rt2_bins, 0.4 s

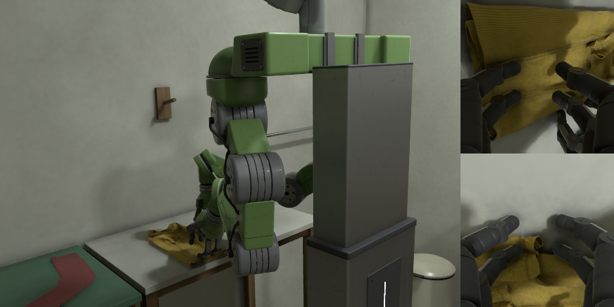R 498 -14 18, 0 -1 -100, -99 -10 0, 37, tips 19 -26 146, 18 27 146, -18 26 146, -18 -26 146. L 402 99 30, 57 -2 -82, 82 -2 57, 36, tips 19 27 147, 18 -25 147, -18 -26 146, -18 26 146. Base. Camera -649 823 579, 76 -62 -20, -64 -77 -4

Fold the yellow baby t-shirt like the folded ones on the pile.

0 132 128 128 128 128 128 220 128 137 126 128 117 125 128 117 125 128 140 125 128 128 127 128 128 128 178 128 128 128 128 127 128 128 128 128 128 128 128 128 128 128
